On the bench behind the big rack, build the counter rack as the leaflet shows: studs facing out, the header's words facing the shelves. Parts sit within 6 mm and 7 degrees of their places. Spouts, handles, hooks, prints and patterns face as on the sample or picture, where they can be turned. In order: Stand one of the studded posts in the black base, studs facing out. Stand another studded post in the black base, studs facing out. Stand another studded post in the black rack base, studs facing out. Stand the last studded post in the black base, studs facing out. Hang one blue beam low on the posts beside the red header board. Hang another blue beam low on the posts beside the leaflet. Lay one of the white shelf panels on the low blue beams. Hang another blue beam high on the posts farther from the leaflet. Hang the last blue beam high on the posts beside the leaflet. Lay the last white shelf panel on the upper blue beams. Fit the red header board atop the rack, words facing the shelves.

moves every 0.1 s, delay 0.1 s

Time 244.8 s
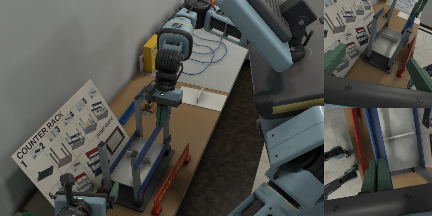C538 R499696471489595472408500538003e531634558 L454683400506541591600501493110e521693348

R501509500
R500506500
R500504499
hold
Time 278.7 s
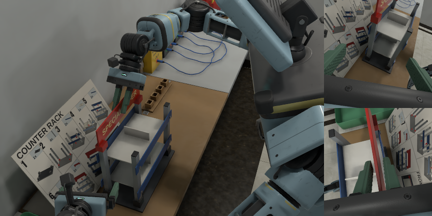C538 R466679468476577440408501539027e531638558 L454683400506541591600501493110e521692348

hold
hold
hold
R501495502
R502489504
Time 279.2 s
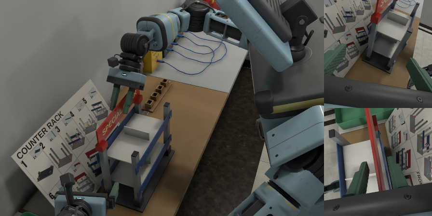C538 R466678468476577440408501539035e531638558 L454683400506541591600501493110e521692348

R503481508
R505476512e508488508
R507474518e512487512
R509474524e515489515
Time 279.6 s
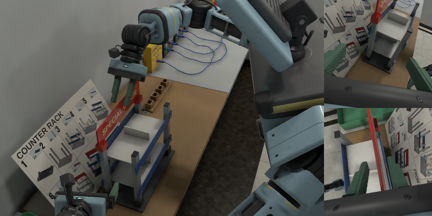C538 R467671472476577440408501539035e533634560 L454683400506541591600501493110e521692348

R512476528
R513480530
R510486524
R506491514
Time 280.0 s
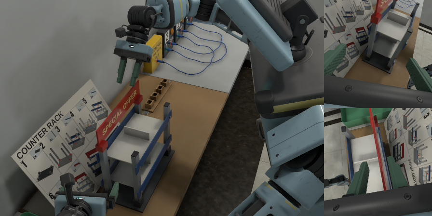C538 R472660484476576440408501539035e541631568 L454683400506541591600501493110e521692348

R502497506
R500499502
hold
hold
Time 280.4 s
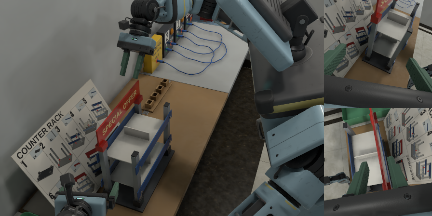C538 R474658487476576440408501539035e543631570 L454683400506541591600501493110e521692348

hold
hold
hold
hold
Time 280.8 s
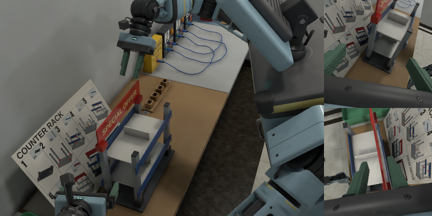C538 R474658487476576440408501539035e543631570 L454683400506541591600501493110e521692348

hold
hold
hold
hold
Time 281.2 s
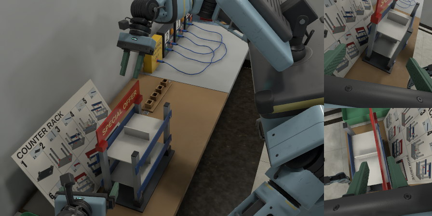C538 R474658487476577440408501539035e543631570 L454683400506541591600501493110e521692348

done
